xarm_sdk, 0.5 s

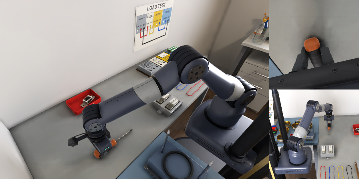R 348 545 17, 0 0 -100, 100 -6 0, 29. Base. Camera 51 693 637, 50 -57 -65, -72 -69 5
arm.set_servo_cartesian([347.9, 545.2, 17.5, -180.0, 0.1, 86.5])
arm.set_gripper_position(220)
base.move(0.0, 0.0, 0.0)

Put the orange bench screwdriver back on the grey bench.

arm.set_servo_cartesian([347.9, 545.2, 17.6, -180.0, 0.1, 86.4])
arm.set_gripper_position(360)
base.move(0.1, 0.0, 0.0)
